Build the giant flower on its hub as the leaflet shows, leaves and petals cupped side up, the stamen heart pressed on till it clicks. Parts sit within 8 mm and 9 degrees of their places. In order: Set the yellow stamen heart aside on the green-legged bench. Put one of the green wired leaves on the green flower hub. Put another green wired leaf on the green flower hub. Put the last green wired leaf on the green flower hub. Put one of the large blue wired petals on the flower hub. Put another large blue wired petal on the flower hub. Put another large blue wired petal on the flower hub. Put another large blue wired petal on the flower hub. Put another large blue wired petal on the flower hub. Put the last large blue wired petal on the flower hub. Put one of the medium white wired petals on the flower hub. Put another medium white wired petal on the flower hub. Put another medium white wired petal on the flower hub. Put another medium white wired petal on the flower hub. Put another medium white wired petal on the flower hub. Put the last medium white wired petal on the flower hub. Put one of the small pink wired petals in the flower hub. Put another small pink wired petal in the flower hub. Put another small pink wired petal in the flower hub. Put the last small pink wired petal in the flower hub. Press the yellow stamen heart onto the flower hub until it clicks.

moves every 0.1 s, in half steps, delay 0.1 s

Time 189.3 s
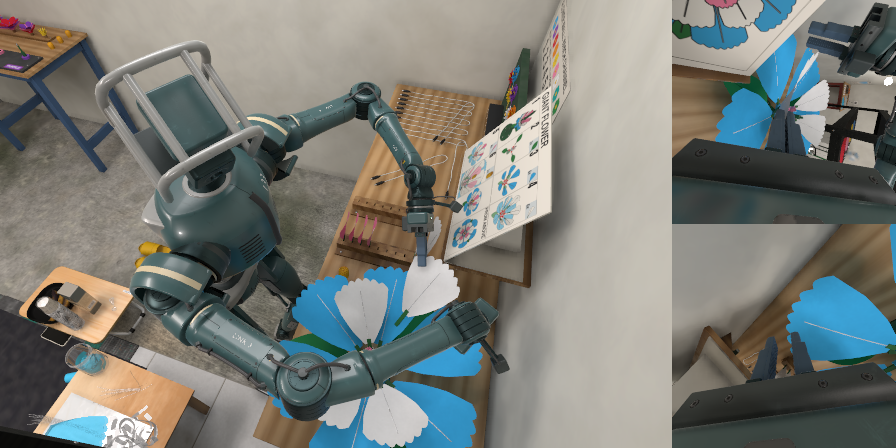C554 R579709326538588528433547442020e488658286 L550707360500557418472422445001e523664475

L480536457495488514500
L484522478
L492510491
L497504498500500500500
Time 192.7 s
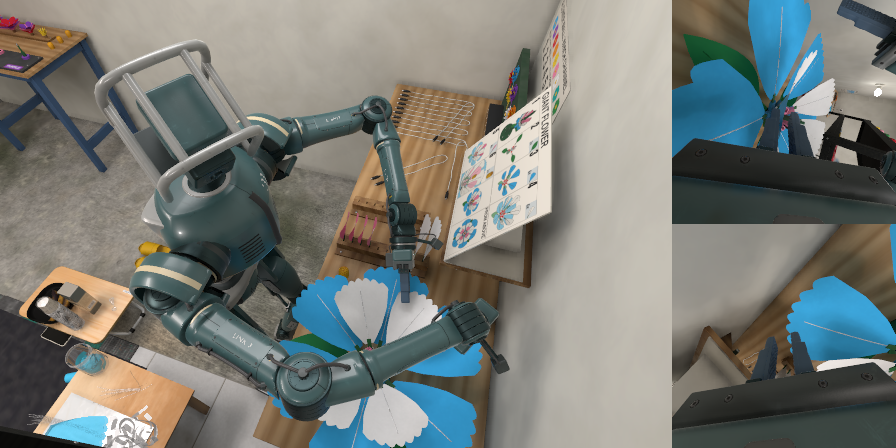C554 R579709326538588528433547442020e488658286 L541720348500553415480417448017e527666465

L501496506
L501488516
L500480533
L499474547500502500500
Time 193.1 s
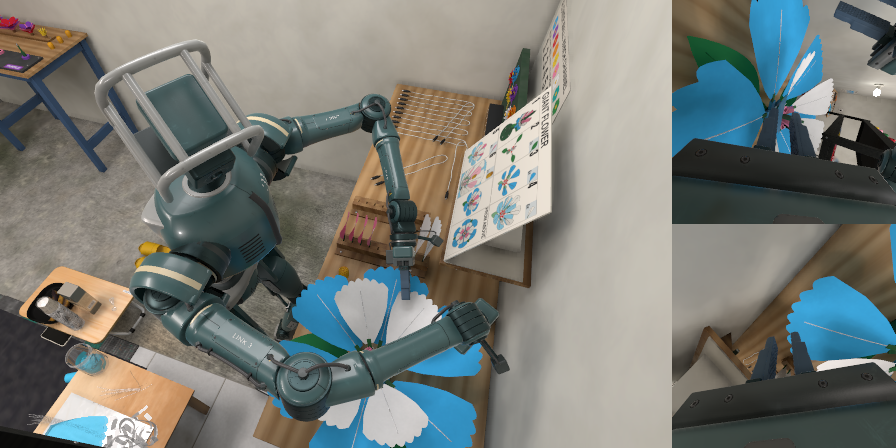C554 R579709326538588528433547442020e488658286 L541717352500553415479417448017e525666469

L501474561501504498500
L504482574503510492500
L506492580503514487500
L508504582502518484500
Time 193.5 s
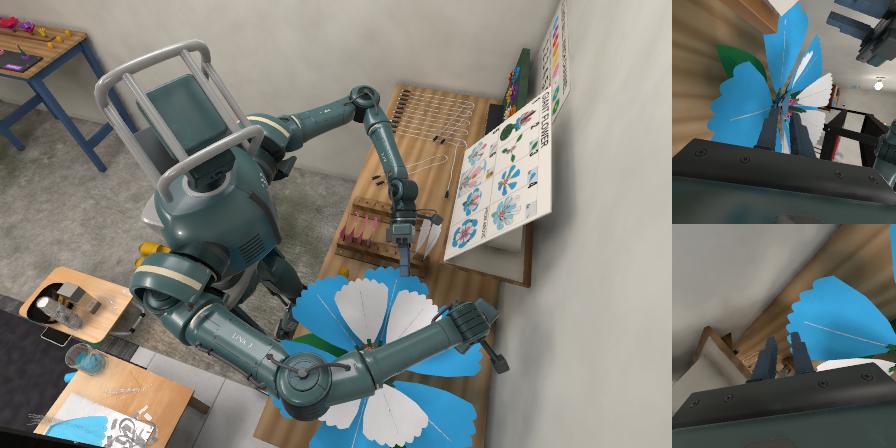C554 R579709326538588528433547442020e488658286 L542713367498554416472419448017e517668483

L510510579502520484500
L513516575502518481500
L512518573499518479500
L512518570496518479500
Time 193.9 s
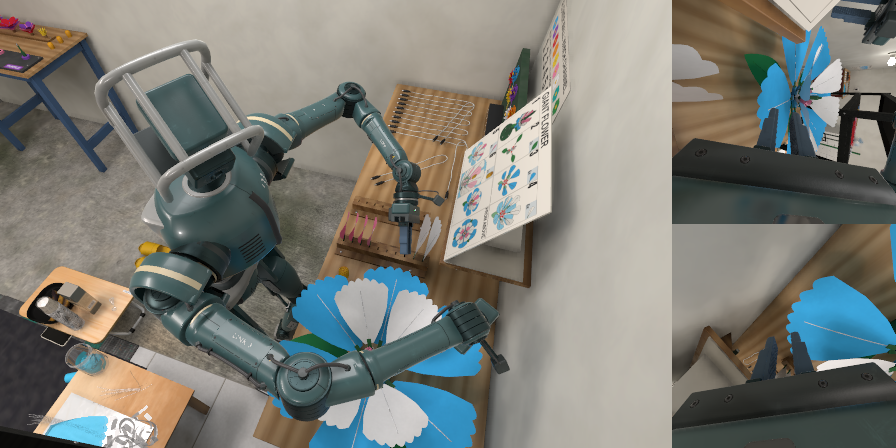C554 R579709326538588528433547442020e488658286 L545716384494555417453425453017e508672493

L512516567495518481500
L513516565492516481500
L512518563492514481500
L512520563490514480500
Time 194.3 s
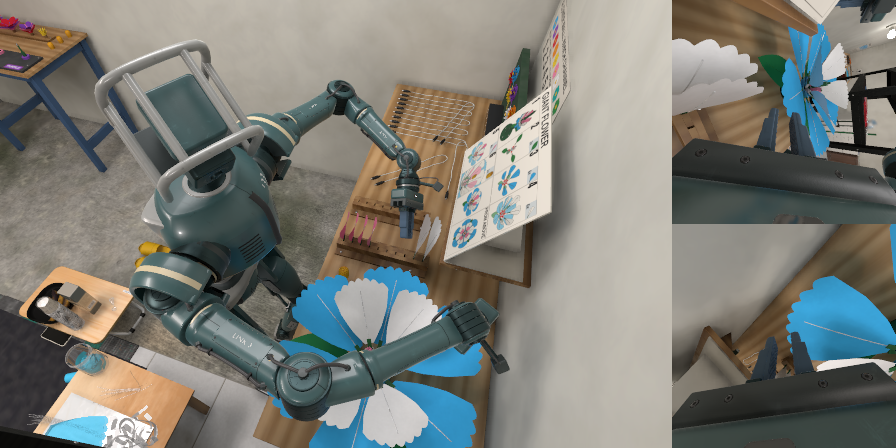C554 R579709326538588528433547442020e488658286 L547720399492551414438430464017e501674499

L512520560489514479500
L512520560486514479500
L512520557486512479500
L513522555485510476500
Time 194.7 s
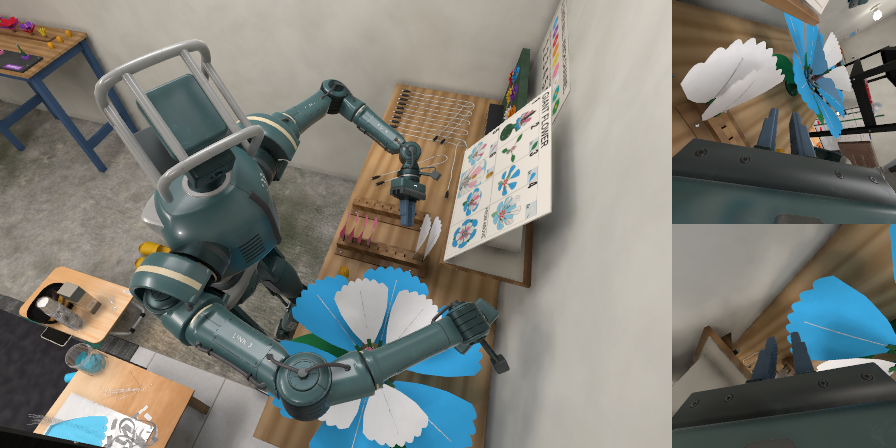C554 R579709326538588528433547442020e488658286 L550725412491544410425438477017e496676502

L515524552484510475500
L516526548481510475500
L520528540478510473500
L524530534475508470500
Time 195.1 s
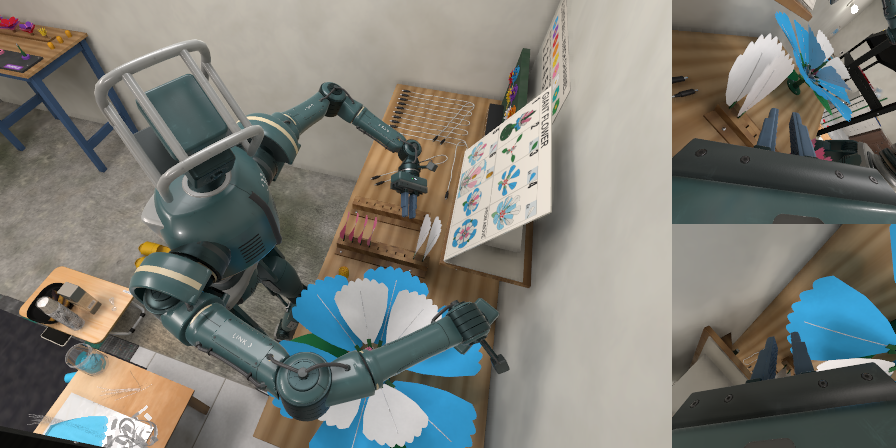C554 R579709326538588528433547442020e488658286 L554730423492532405413452491017e495680501

L530532523472506468500e525542471
L537532514467506467500
L538528504469506468500
L530526493474504475500
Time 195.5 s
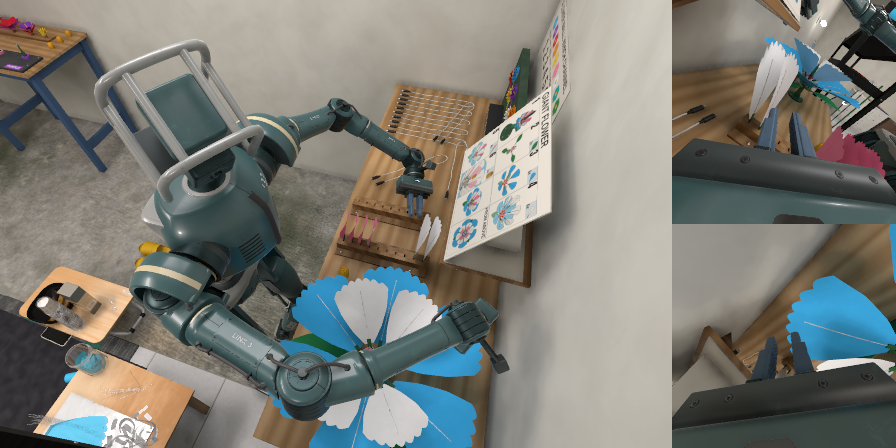C554 R579709326538588528433547442020e488658286 L562737427492511401404473505017e502692492

L521518486481502483500
L512512481489500489500
L507504485495500494500
L503502492
